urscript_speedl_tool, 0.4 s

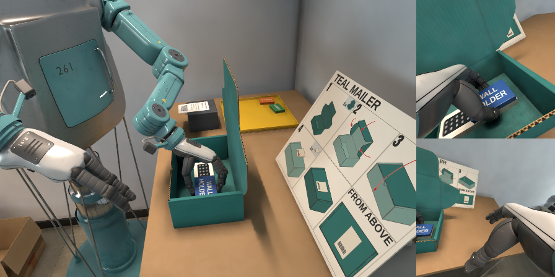R -194 279 332, 26 92 28, 86 -8 -51, 96, tips 15 -12 123, 21 106 124, 4 106 125. L -46 471 539, 6 96 -29, -100 4 -8, 49, tips 15 -13 124, 21 -77 125, 4 -78 125. Base. Camera 512, -5 52 86, 100 9 0

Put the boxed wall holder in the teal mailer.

speedl(in_tool([0.000, 0.000, 0.000, 0.00, 0.00, 0.00]), a=5) # right
rq_move(0) # right
set_thumb([0.000, 0.000, 0.000]) # right
set_index([0.000, 0.000, 0.000]) # right
set_middle([0.000, 0.000, 0.000]) # right
speedl(in_tool([0.003, 0.000, -0.010, 0.00, 0.00, 0.00]), a=5) # left
rq_move(95) # left
set_thumb([-0.003, 0.059, 0.005]) # left
set_index([0.001, -0.048, 0.005]) # left
set_middle([-0.001, -0.033, 0.003]) # left
set_base([0.000, 0.000, 0.000])
